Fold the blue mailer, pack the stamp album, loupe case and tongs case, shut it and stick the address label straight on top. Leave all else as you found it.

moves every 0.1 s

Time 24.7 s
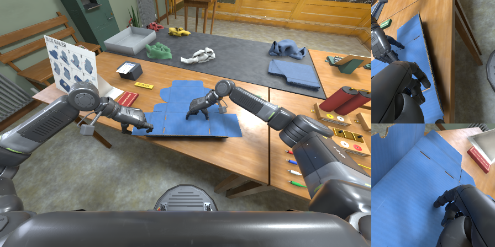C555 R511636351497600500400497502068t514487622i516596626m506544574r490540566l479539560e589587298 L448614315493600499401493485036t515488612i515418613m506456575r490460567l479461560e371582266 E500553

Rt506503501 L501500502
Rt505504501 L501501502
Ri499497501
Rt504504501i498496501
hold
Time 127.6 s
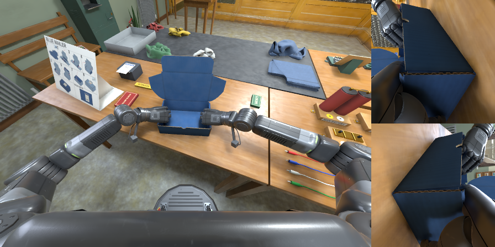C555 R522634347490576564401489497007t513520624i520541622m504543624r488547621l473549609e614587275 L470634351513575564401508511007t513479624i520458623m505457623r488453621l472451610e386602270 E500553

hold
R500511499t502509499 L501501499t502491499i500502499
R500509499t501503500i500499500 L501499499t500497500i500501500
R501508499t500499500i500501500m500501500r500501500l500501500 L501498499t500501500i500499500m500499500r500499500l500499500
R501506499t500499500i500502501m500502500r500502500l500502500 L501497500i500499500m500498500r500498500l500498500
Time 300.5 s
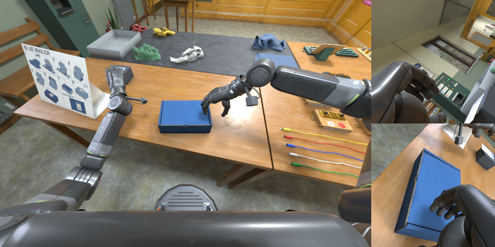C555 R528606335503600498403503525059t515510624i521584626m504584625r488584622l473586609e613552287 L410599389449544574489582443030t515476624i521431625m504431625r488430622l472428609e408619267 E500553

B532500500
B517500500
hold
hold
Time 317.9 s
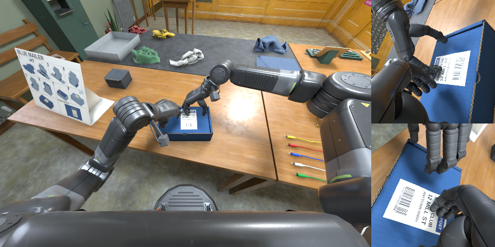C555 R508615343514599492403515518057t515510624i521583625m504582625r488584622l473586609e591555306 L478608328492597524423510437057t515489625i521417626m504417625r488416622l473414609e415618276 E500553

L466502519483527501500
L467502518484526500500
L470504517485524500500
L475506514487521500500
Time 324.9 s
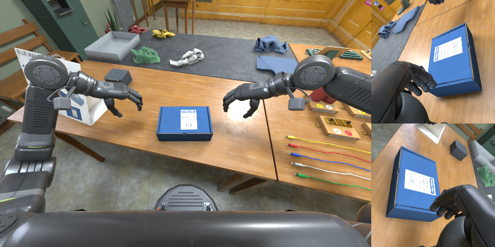C555 R546592325493600503410492542059t515509624i521584625m504584626r488585622l473587609e628550264 L443592327508600504409509459060t515490625i521416625m504416625r488415622l473414609e383597271 E500553

R508496495 L499500500500500500500
hold
hold
hold
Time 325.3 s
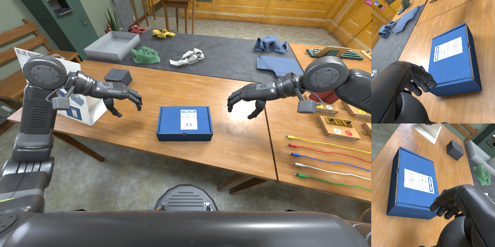C555 R548591324492600504410492544059t515509624i521584625m504584626r488585622l473587609e630550260 L442592326508600504409509459060t515490625i521416625m504416625r488415622l473414609e383597271 E500553

R500500499
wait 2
L501499499
L501499498
hold
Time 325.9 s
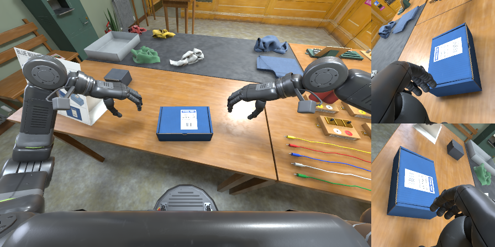C555 R548592324493600504410492544059t515509624i521584625m504584626r488585622l473587609e630550260 L443592326508600504409509459060t515490625i521416625m504416625r488415622l473414609e383597271 E500553

hold
hold
hold
hold
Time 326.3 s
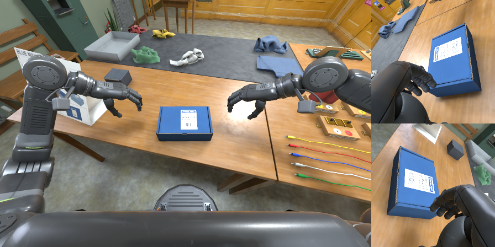C555 R548592324493600504410492544059t515509624i521584625m504584626r488585622l473587609e630550260 L443592326508600504409509459060t515490625i521416625m504416625r488415622l473414609e383597271 E500553

hold
hold
hold
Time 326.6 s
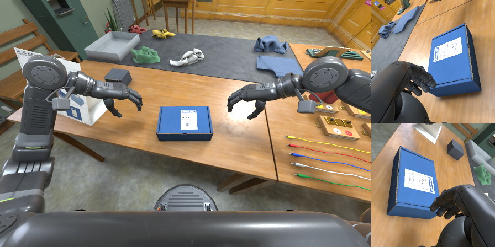C555 R548592324493600504410492544059t515509624i521584625m504584626r488585622l473587609e630550260 L443592326508600504409509459060t515490625i521416625m504416625r488415622l473414609e383597271 E500553

hold
hold
hold
hold
hold
hold
hold
hold
hold
hold
hold
hold
hold
hold
hold
hold
hold
hold
hold
hold
hold
hold
hold
hold
hold
hold
hold
hold
hold
hold
hold
L500499500
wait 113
done
